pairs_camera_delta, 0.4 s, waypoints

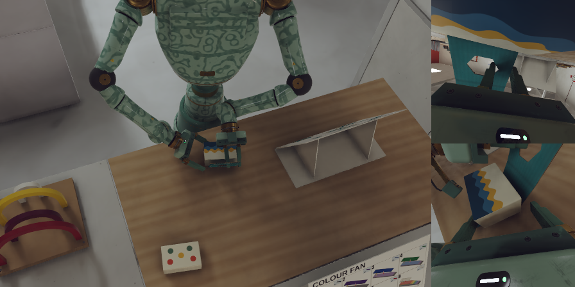R -42 50 1715, 83 45 34, -21 80 -57, 110. L 68 77 1620, 10 97 -21, 99 -9 8, 31. Base. Camera 2344, 4 -54 -84

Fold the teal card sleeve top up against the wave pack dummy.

R: position x=+4 y=+2 z=+0 rotation rx=+0.2 ry=-3.0 rz=-3.8 | L: position x=-3 y=-24 z=+7 rotation rx=-14.9 ry=+1.4 rz=-1.0 grip=-6 | base forward=+0 left=+0 turn_left=+0.0
